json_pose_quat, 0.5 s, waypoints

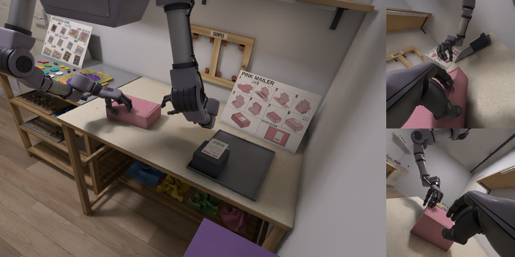R 236 -154 116, 7 67 -74, 8 74 67, 26, tips 15 26 124, 22 68 125, 5 67 125, -11 40 66, -27 38 60. L 179 54 71, 15 -38 -91, -34 84 -41, 52, tips 15 -14 125, 24 -81 126, 5 -80 125, -11 -40 66, -27 -38 60. Base. Camera -660 -503 676, 80 19 -56, 30 -95 12
{"right": {"position": [0.236, -0.154, 0.116], "rotation": [0.020, 0.050, 0.932, 0.358], "gripper": 0.026, "thumb": [0.015, 0.026, 0.124], "index": [0.022, 0.068, 0.125], "middle": [0.005, 0.067, 0.125], "ring": [-0.011, 0.040, 0.066], "little": [-0.027, 0.038, 0.060]}, "left": {"position": [0.179, 0.054, 0.071], "rotation": [0.040, -0.187, 0.960, -0.207], "gripper": 0.052, "thumb": [0.015, -0.014, 0.125], "index": [0.024, -0.081, 0.126], "middle": [0.005, -0.080, 0.125], "ring": [-0.011, -0.040, 0.066], "little": [-0.027, -0.038, 0.060]}, "base": [0.000, 0.000, 0.000]}

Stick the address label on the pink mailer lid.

{"right": {"position": [0.187, -0.144, 0.158], "rotation": [0.021, 0.051, 0.932, 0.358], "gripper": 0.031, "thumb": [0.015, 0.024, 0.124], "index": [0.022, 0.070, 0.125], "middle": [0.005, 0.070, 0.125]}, "left": {"position": [0.180, 0.059, 0.143], "rotation": [0.041, -0.187, 0.959, -0.208], "index": [0.023, -0.080, 0.126], "middle": [0.005, -0.080, 0.126], "little": [-0.027, -0.038, 0.059]}}
